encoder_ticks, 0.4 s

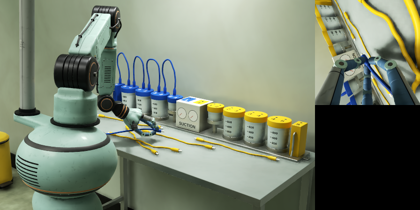R joints -31 57 124 -115 62 44, 458 65 50, 68 -50 -54, 4 76 -65, 9, tips 0 -15 146, 10 5 146, -10 6 146. Torso joints 315. Base. Camera -921 -1147 676, 73 63 -27, 66 -76 0
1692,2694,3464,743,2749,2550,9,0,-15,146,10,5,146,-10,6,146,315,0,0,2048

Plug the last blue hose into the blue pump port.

1692,2684,3469,746,2747,2545,0,0,-9,142,1,0,141,-2,1,141,315,0,0,2048
